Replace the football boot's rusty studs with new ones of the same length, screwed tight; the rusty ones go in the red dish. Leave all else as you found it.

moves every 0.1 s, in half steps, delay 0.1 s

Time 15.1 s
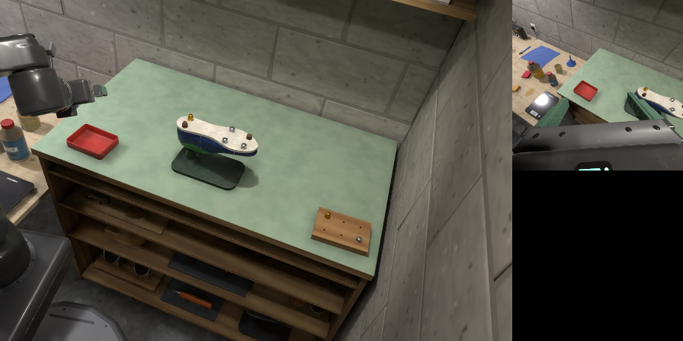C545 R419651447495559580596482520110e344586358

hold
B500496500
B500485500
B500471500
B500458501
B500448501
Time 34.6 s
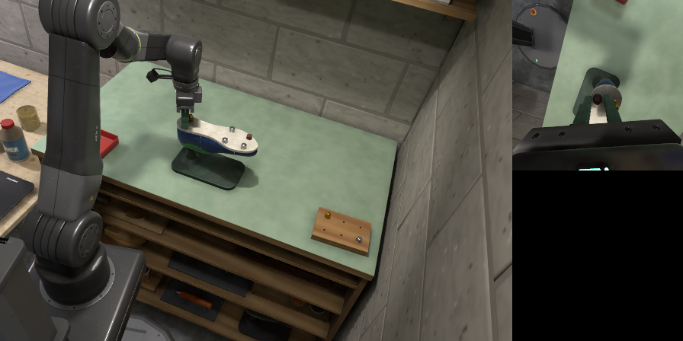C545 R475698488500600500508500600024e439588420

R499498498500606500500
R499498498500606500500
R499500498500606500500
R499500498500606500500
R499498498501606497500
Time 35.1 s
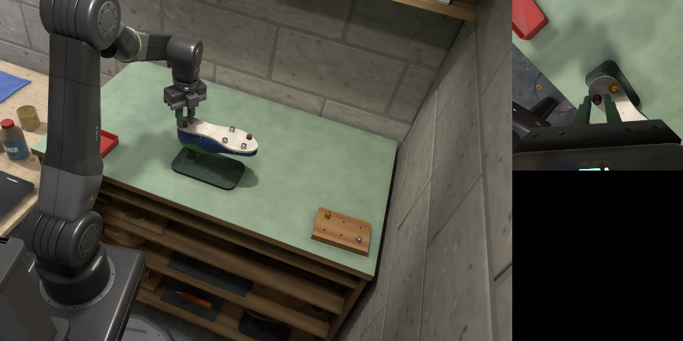C545 R475698488499600500589501545024e439588421

R499498498499600498500
R497498499500562500500
hold
hold
R498498496500500500476
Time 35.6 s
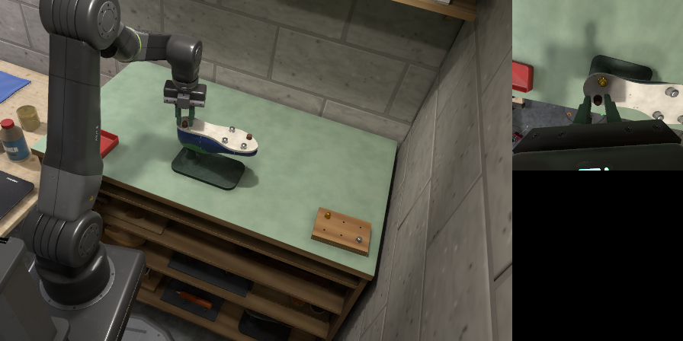C545 R475698488500600500600500499024e439588421

hold
hold
hold
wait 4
R499500498500454500500
R499500498500408500500
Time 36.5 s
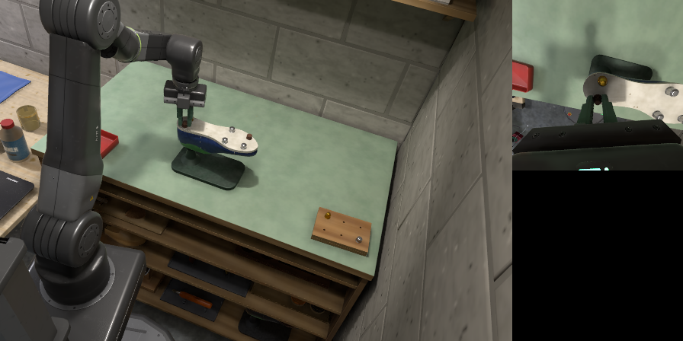C545 R475698488500600500600500504015e439588421

R499500498502394499500
R499500498502394499500
R499500498500394500500
R499500498500394500500
R500498500500394500500
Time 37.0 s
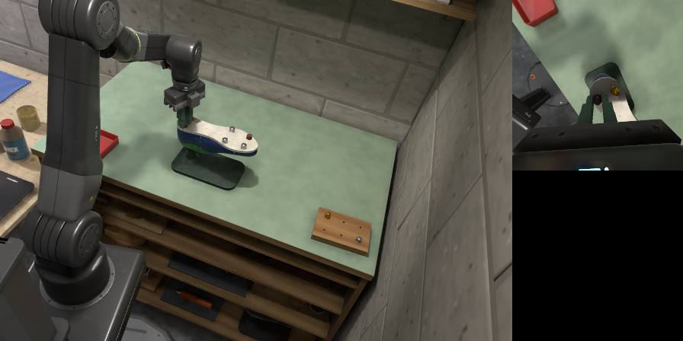C545 R475698488500600500550500587015e439588420

R500498500500392500500
R500498500501392502500
R500498500501394502500
R500498500500394500500
R500498500502394499500
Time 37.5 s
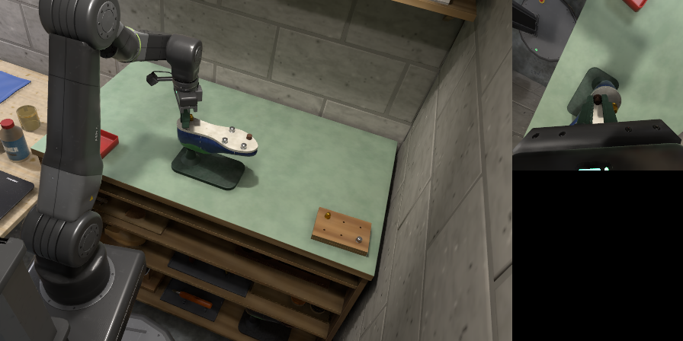C545 R475698488500600499451500587015e439588421

R500498500503394501500
R500498500500394500500
R498498501500392500500
R498498501501392502500
R498498501501394502500
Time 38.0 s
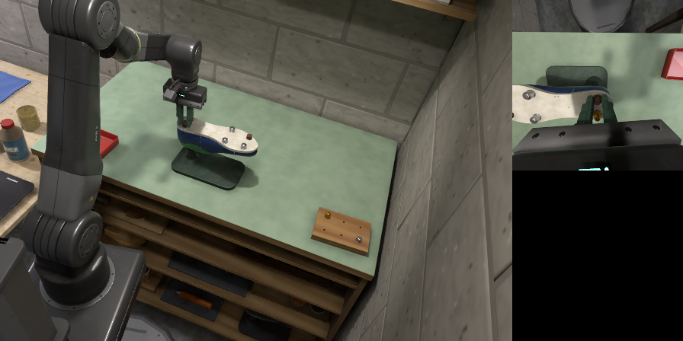C545 R475698488500600499400500503015e439588420

R498498501502394499500
R498498501502392499500
R498498501501392502500
R498498501501394502500
R498498501500394500500
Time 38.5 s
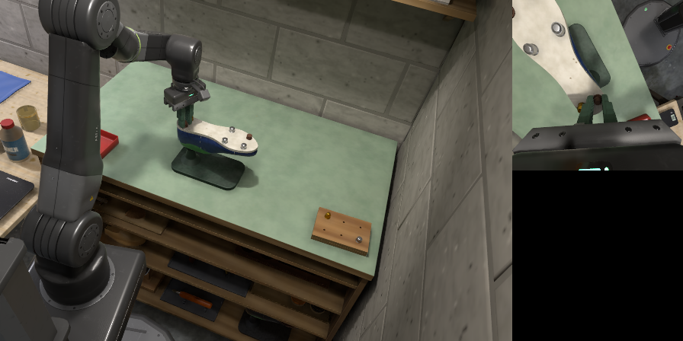C545 R475698488500600500446500416015e439588420

R498498501500394500500
R498498501501394502500
R497498499501394502500
R497498499500392500500
R497498499500392500500
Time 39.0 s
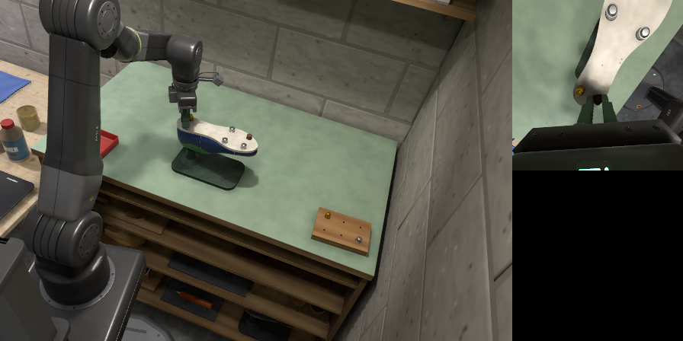C545 R475698488500600500544500410015e439588420

R497498499500402500514
R497498499500440500509
R497498499500478500500
hold
hold
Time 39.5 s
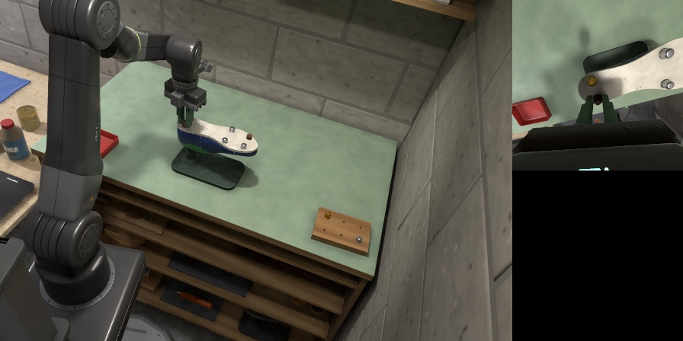C545 R475698488500600500586500450029e439588420

hold
R499498498500508500500
R499498498500546500500
R499500498500588500500
R501500497500604500500
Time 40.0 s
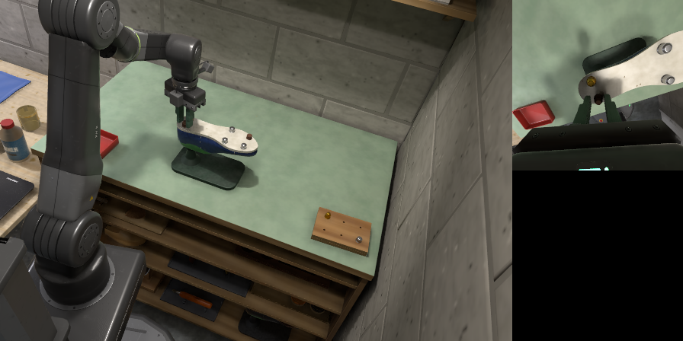C545 R475698488500600500571500430024e439588420

R499498498500606500500
R499498498500606500500
R499500498500606500500
R499500498499608498500
R498498496499608498500
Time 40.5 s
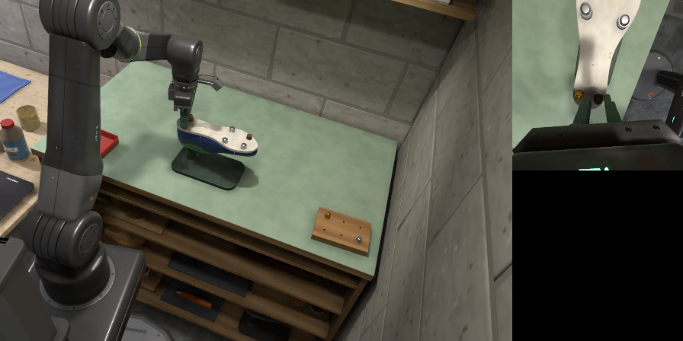C545 R475698488500600500477500403024e439588421

R498498496500606500500
R499498498500606500500
R500500500500606500500
R499500498500606500500
R499498498500606500500
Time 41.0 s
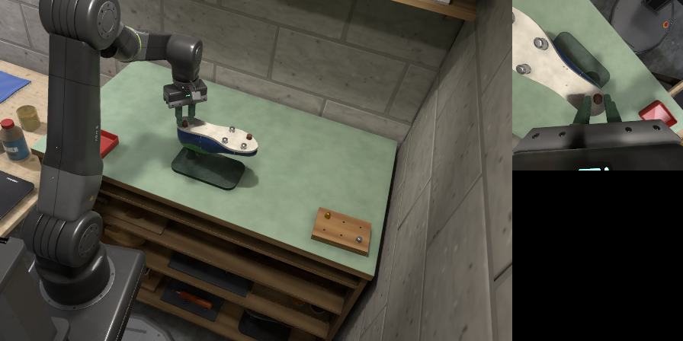C545 R475698488500600500405500470024e439588421

R499498498499606498500
R499500498499608498500
R497500497500608500500
R499498498502606499500
R499498498502606499500
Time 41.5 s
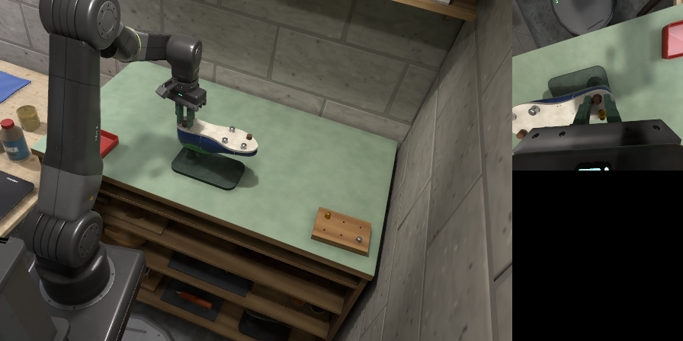C545 R475698488500600500425500566024e439588420

R499498498500606500500
R499498498500606500500
R499500498500608500500
R499500498500608500500
R499498498500606500500
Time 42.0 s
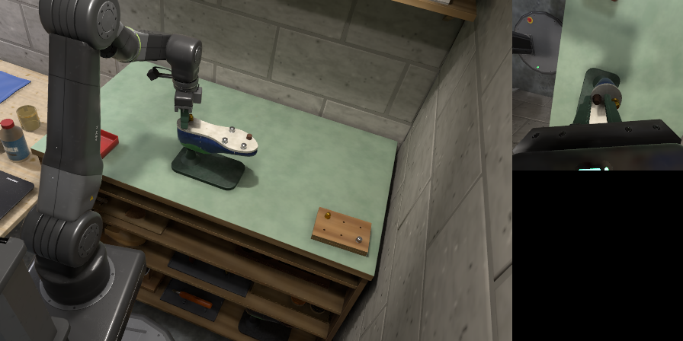C545 R475698488500600500518500598024e439588421

R499498498500606500500
R499498498500606500500
R499500498500606500500
R499500498501606497500
R498498496499600498500
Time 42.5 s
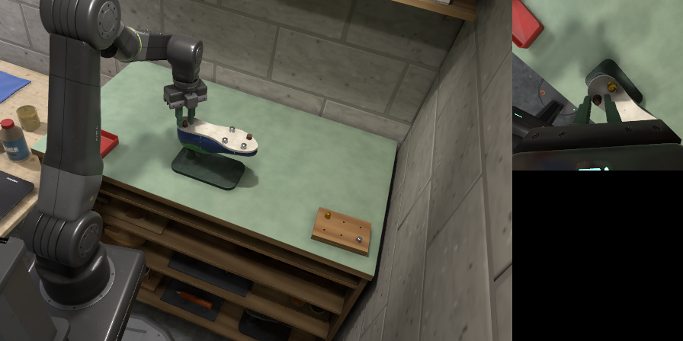C545 R475698488500600500593500536024e439588421

R497498497500562500500
hold
hold
R499498498500500500476
hold
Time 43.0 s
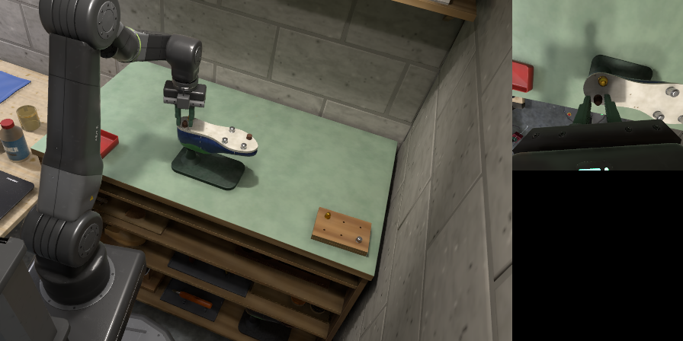C545 R475698488500600500600500499024e439588421

hold
hold
hold
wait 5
R497500497500454500500
R497500497500408500500
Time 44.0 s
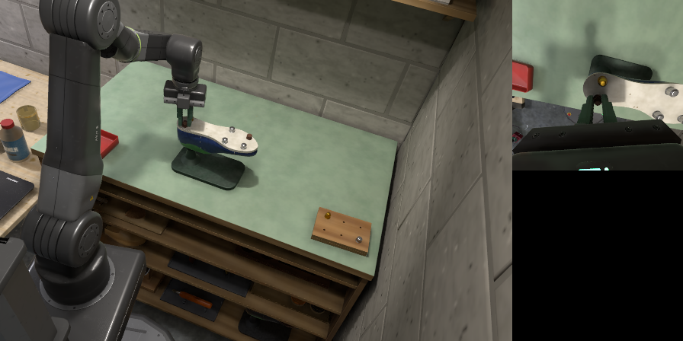C545 R475698488500600500600500504015e439588421

R497500497501394502500
R497500497501394502500
R497498497500392500500
R499498498500392500500
R499498498501394502500
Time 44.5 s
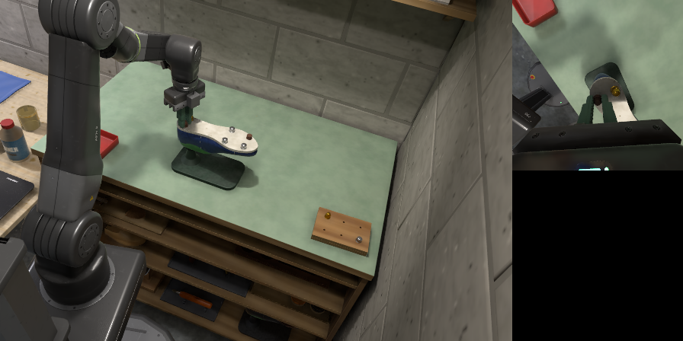C545 R475698488501600500549500587015e439588420

R499498498500394500500
R497498499500394500500
R497498499500394500500
R497498499500392500500
R498498501500392500500
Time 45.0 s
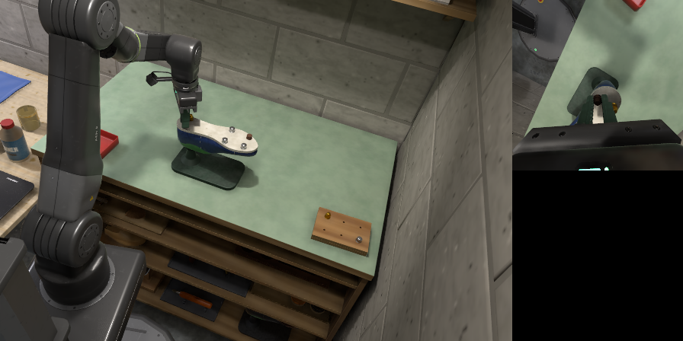C545 R475698488500600500451500587015e439587420

R498498501500394500500
R498498501500394500500
R498498501500394500500
R498498501501394502500
R498498501501392502500
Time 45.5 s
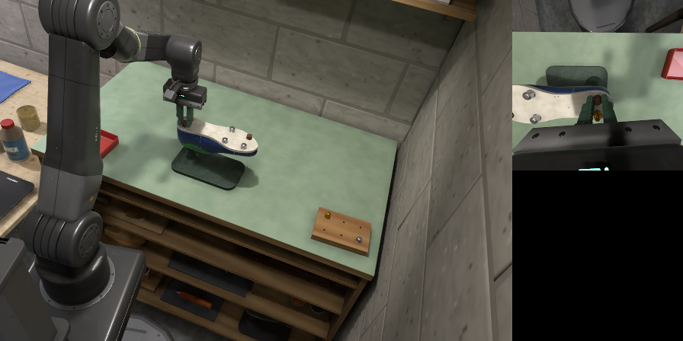C545 R475698488500600500400500504015e439588420

R496498502500392500500
R496498502500394500500
R496498502501394502500
R496498500501392502500
R496498500503392501500
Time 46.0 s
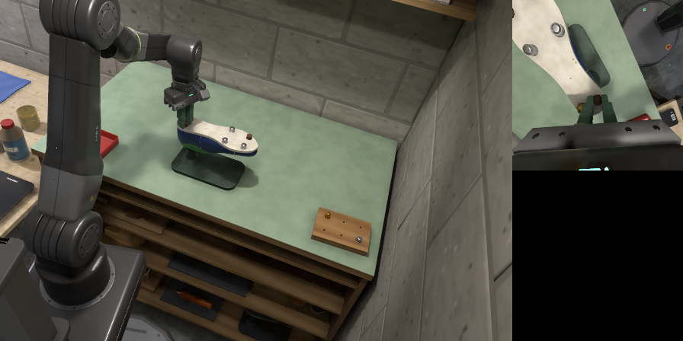C545 R475698488500600499445500416015e439588420

R496498500501394502500
R496498500501394502500
R496498500501394502500
R496498500501394502500
R496498500500392500500
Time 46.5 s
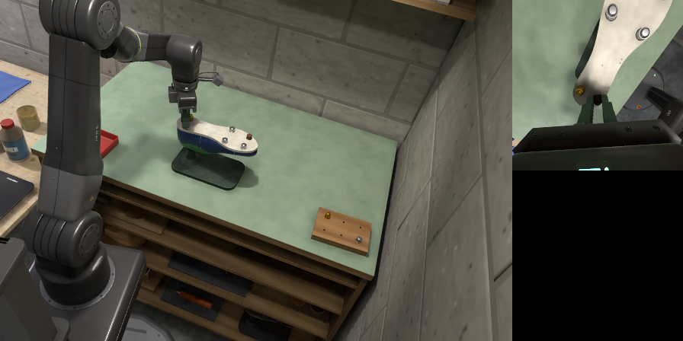C545 R475698488500600500543500410015e439588420

R495498498500400500514
R495498498501440502509
R497498497501480502500
hold
R497498499
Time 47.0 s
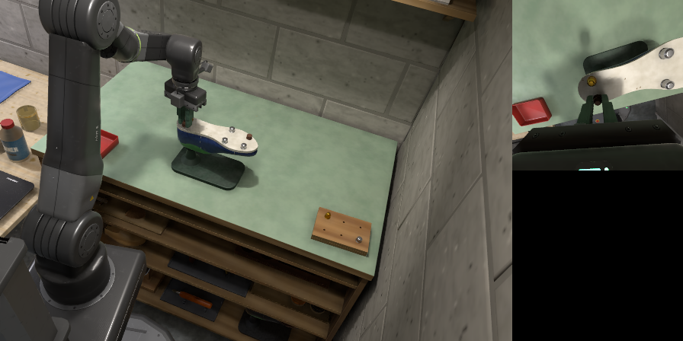C545 R475698488500600500586500449029e439587420

hold
R499498498500506500500
R499498498500540500500
R499498498500578500500
R499500498500594500500
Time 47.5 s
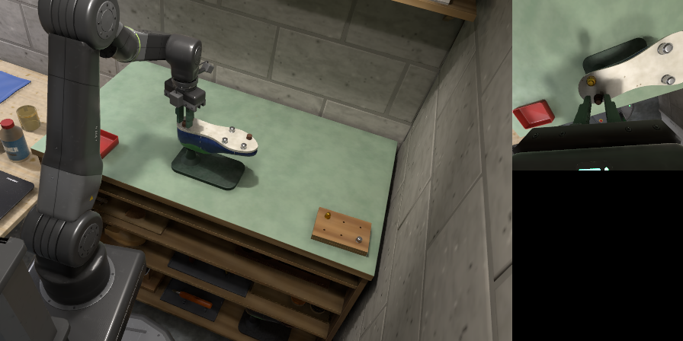C545 R475698488500600500573500432024e439587420

R499500498500596500500
R499498498500594500500
R499498498500594500500
R499498498500596500500
R499498498500596500500
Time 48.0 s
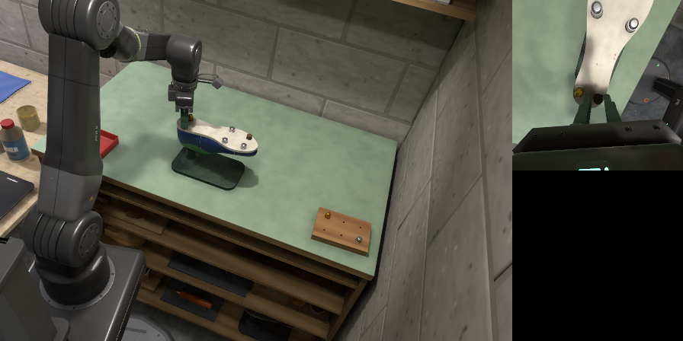C545 R475698488500600500490500401024e439587420

R498498496500594500500
R498500496500594500500
R499500498500596500500
R499498498500596500500
R499498498500594500500
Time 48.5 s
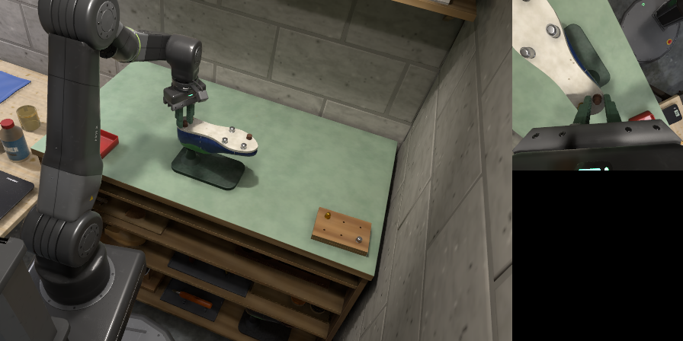C545 R475698488500600500415500448024e439587420

R499498498498594501500
R499498498498596501500
R499500498500590500500
R497500499500554500500
R497498499500518500500
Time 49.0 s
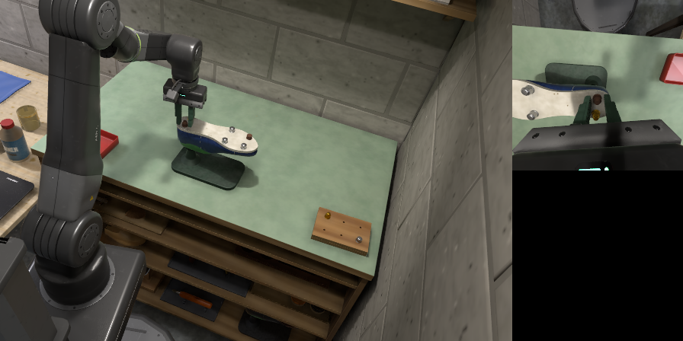C545 R475698488500600500405500530024e439588420

R499498498
R499498498500500500476
hold
hold
hold
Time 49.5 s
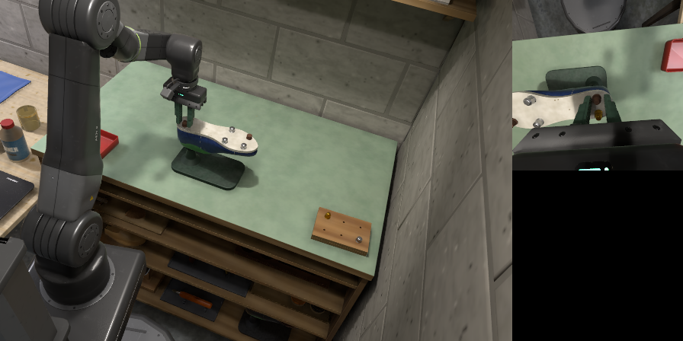C545 R474698488500600500406500533020e439588420

hold
hold
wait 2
R497500499502454499500
R497498499500408500500
R497498499500394500500
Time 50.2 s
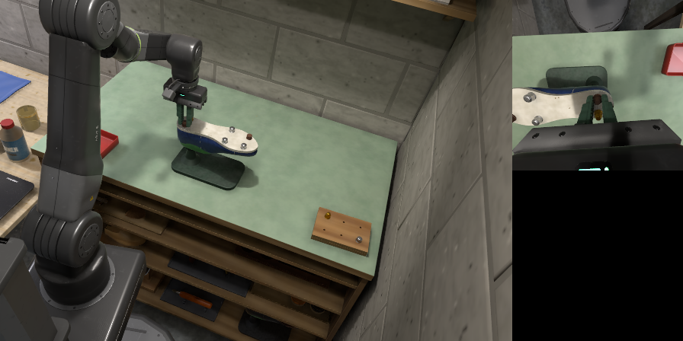C545 R475698488500600500400500510015e439588420

R497498499501392502500
R497498499501392502500
R497498499500394500500
R497498499500394500500
R497498499501394502500
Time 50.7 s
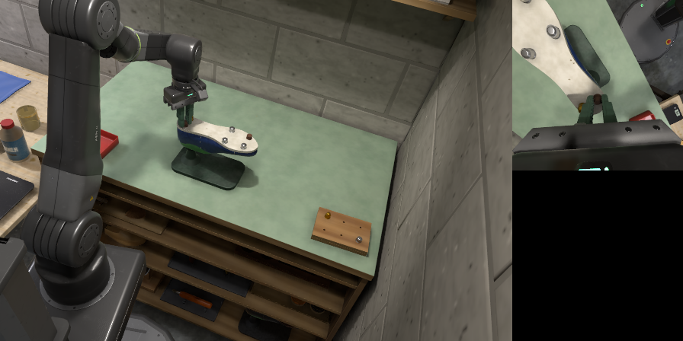C545 R475698488500600499440500420015e439588420

R497496499501394502500
R497496499500396500500
R497494499500396500500
R497492499501396502500
R497490499501396502500
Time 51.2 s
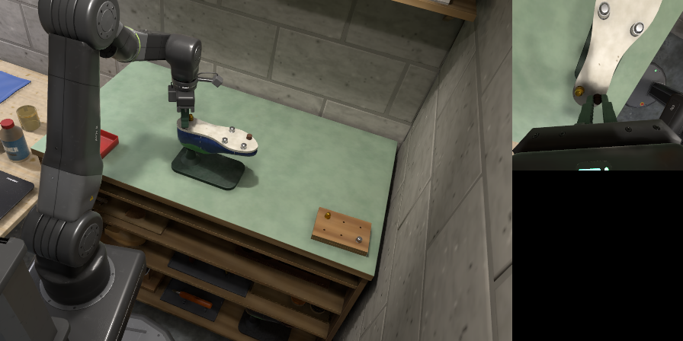C545 R475698488500600499536499407015e438587420

R499492498500404500500
R499496498500440500500
hold
hold
hold
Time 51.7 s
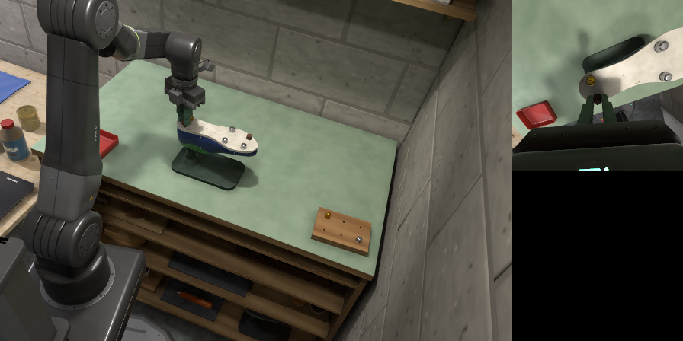C545 R474696488500600500580500441015e438587420

hold
R499486498
R497474497
R481464497504496498500
R461464501506490500500
R436484503512484497500
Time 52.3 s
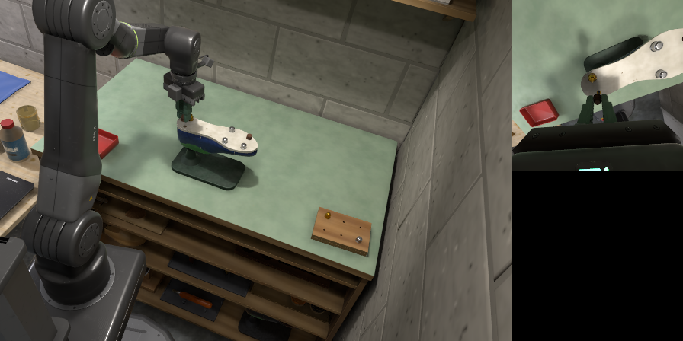C545 R472691488501600501582500442015e436585415

R417508505518480497500
R411520505523478497500
R414526506527478497500
R418530506528480499500
R421530507529480501500
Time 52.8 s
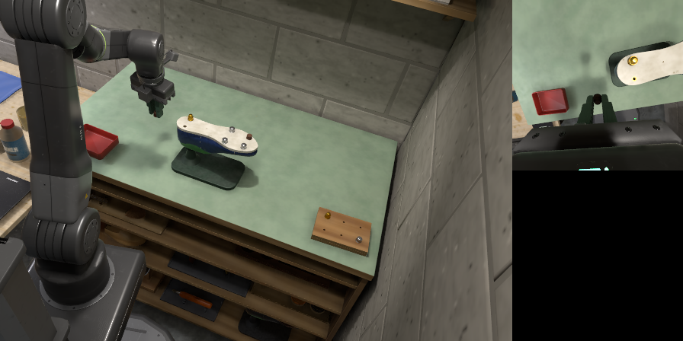C545 R449695490502598521591507460015e427582406

R423530509529480503500
R422530507529482503500
R422532507529482503500
R421532507528480505500
R415536505526478506500
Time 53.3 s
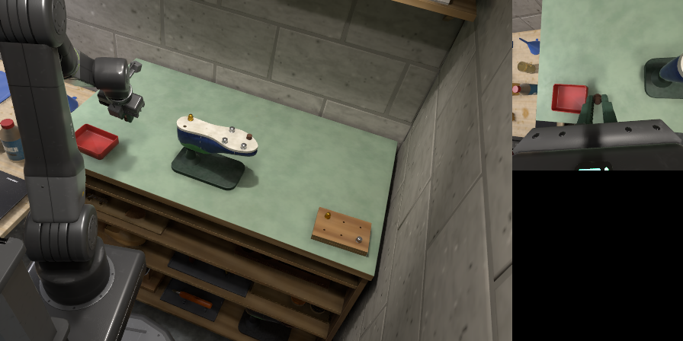C545 R428703493494589546597516481015e422582406

R411540505524478505500
R409542506522478506500
R411544505520480507500
R428546500510484502500
R454544498498490501500
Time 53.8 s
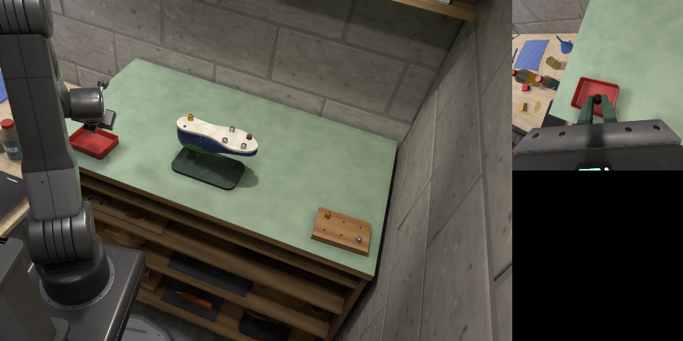C545 R404715494480577560597522504015e412587419

R480526498496494500500
R495508498
hold
hold
hold
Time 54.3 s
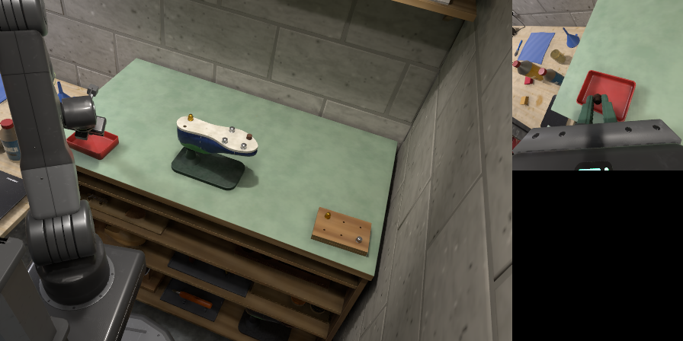C545 R400720494478578558597522507015e409589423

hold
hold
R503500501
hold
R502498499
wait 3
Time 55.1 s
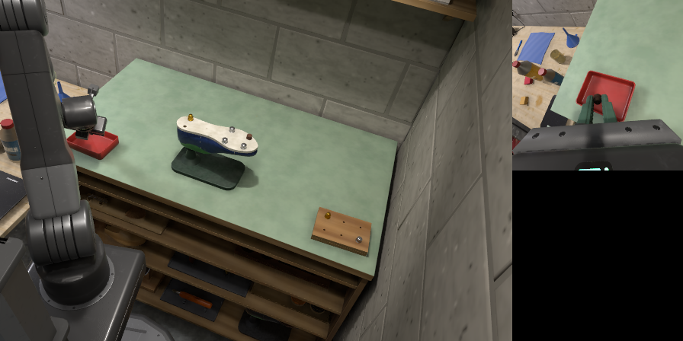C545 R400720495478579558597522507015e410589423

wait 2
R495508513
R491520530
R487536540
R486546539500502500500
R488546529
R493540518
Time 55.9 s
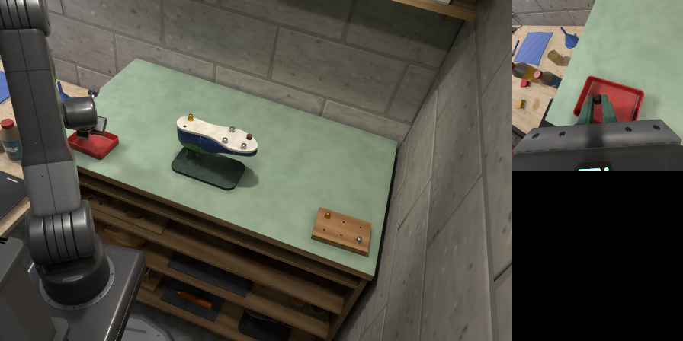C545 R397729503479579558597522506015e405598436

R498530510
R499522503502500499515
R500510500502500499509
hold
hold
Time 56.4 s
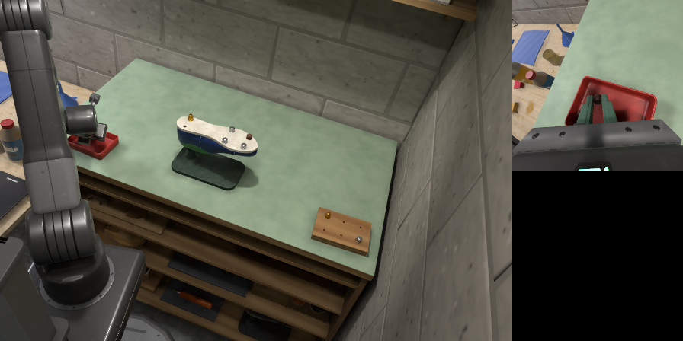C545 R396735506479578558597521506030e403602441

hold
hold
hold
hold
R501470497
R504436498501500502500
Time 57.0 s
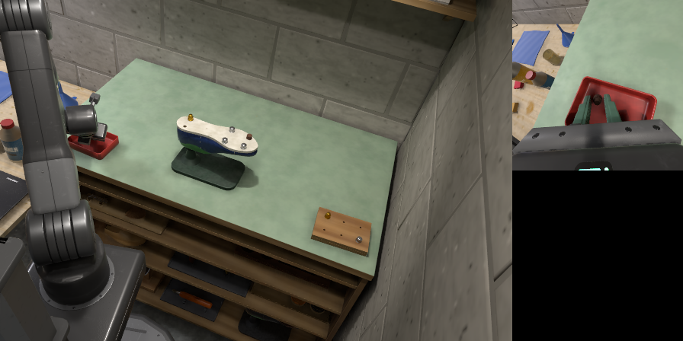C545 R396735506479578558598521506024e403600439

R517414493506502504500
R533408490510506504500
R552412485500510500500
R569424478488514497500
R580434473487516495500
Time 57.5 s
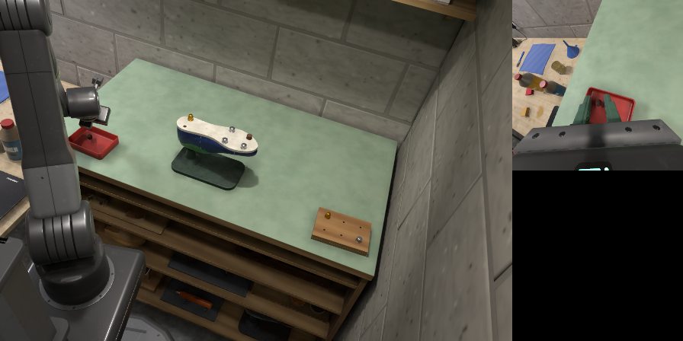C545 R405712503481577561597523501024e415586417

R588442472490518498500
R592448472497520499500
R596452475502520499500
R599460471500522500500
R600464471500524500500
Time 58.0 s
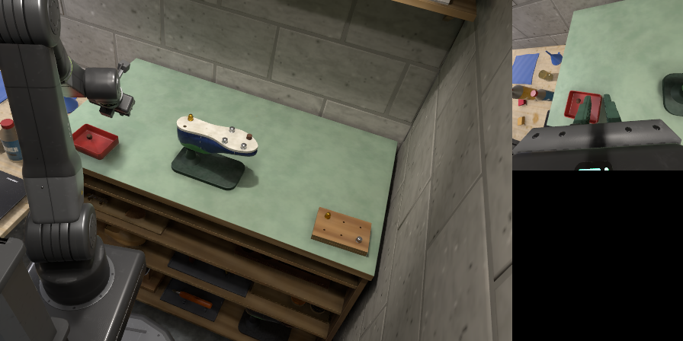C545 R429697495493580559596521483024e424580399

R600468471497526499500
R602472470497526499500
R605476471499528498500
R607478470499528498500
R606482468499528498500
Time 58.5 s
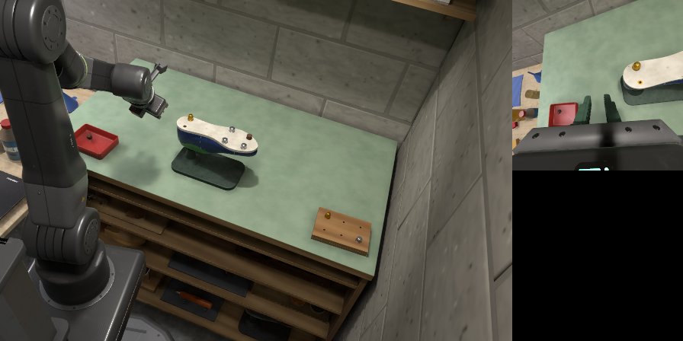C545 R457689487507581559589521460024e428578389

R606486468499528498500
R606490468500528500500
R606492468500528500500
R606496468499528498500
R608498467501528497500
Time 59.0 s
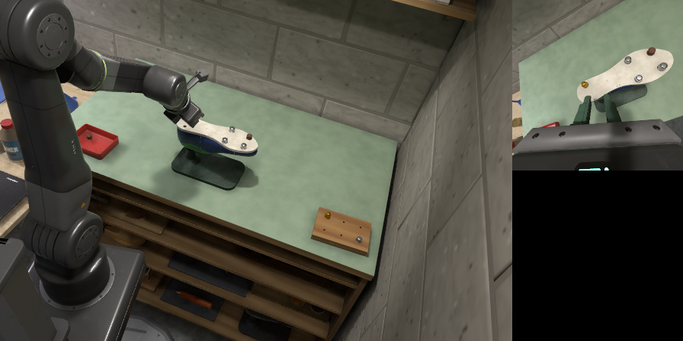C545 R486685478522581555576522438024e432579389

R608502467501528497500
R605506466501528497500
R605508466501526497500
R605512466499524498500
R605516466496524502500
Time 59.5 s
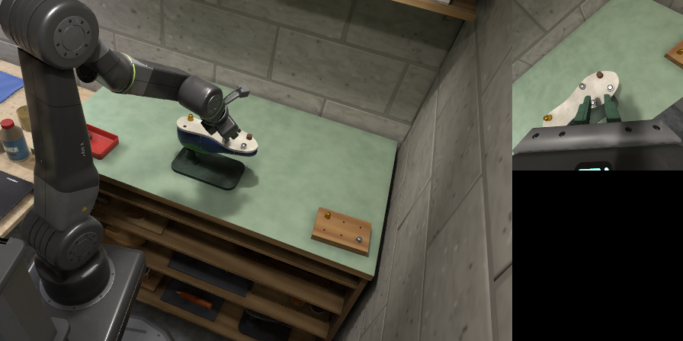C545 R515686468535580548558522422024e441580395

R603520467493522505500
R600524464489522509500
R597528463486522513500
R594532465483520516500
R591534464481518521500
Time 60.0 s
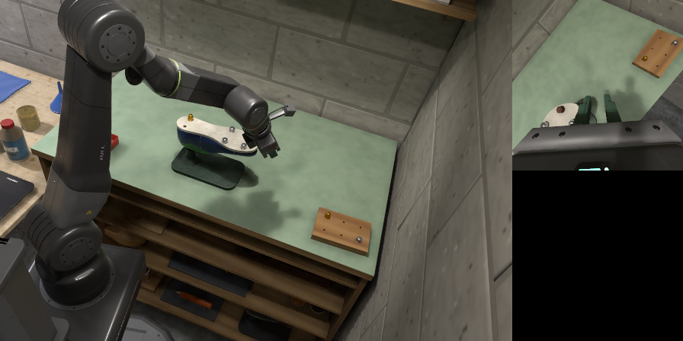C545 R543693459536587533539518410024e459587405

R589538464480516524500
R587542465480514524500
R583546465480514526500
R579548467482514525500
R576554468484512524500
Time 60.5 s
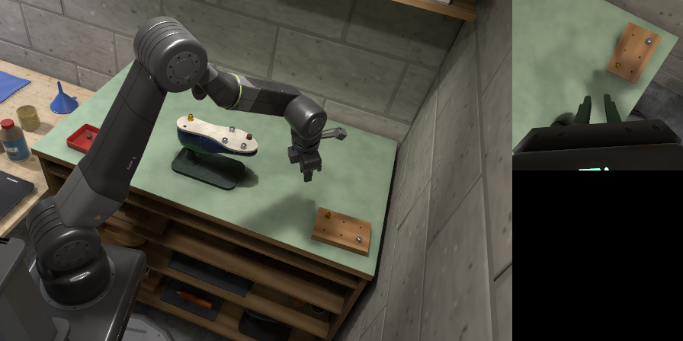C545 R567705449517598511522508403024e485603414

R570558470485512521500
R560560477490510517500
R547558482494506511500
R529550488496504506500
R514538492
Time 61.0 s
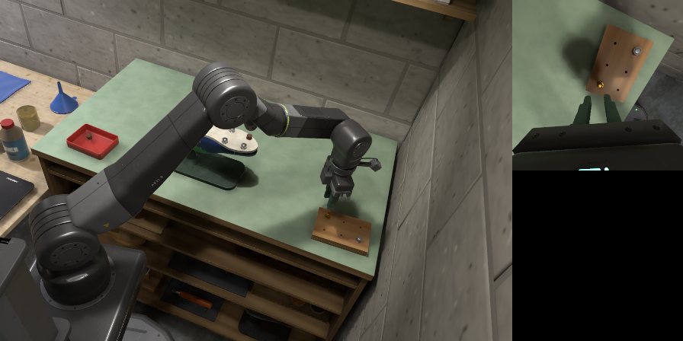C545 R584721443500600500513500401024e505624418

R505518496
R499504498
hold
hold
hold
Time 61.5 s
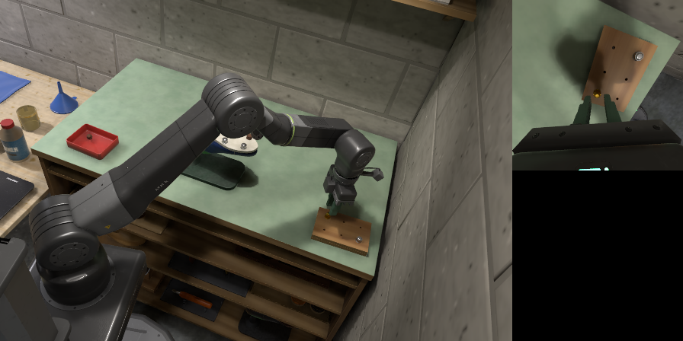C545 R586725442500600500512500401024e506625418

hold
R496496500
hold
hold
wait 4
R497516497
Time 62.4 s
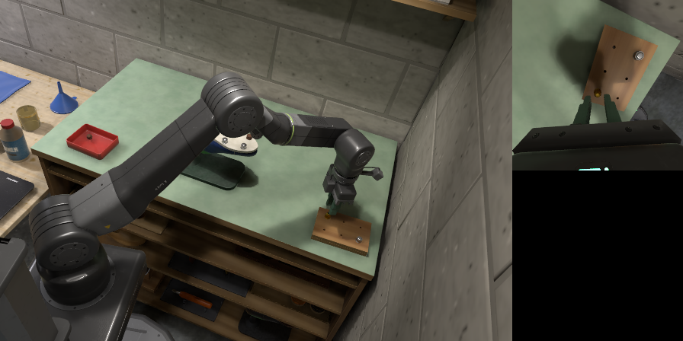C545 R585725442500600500512500401024e505625418

R498534496
R498536496
R497526499
R497512499
hold
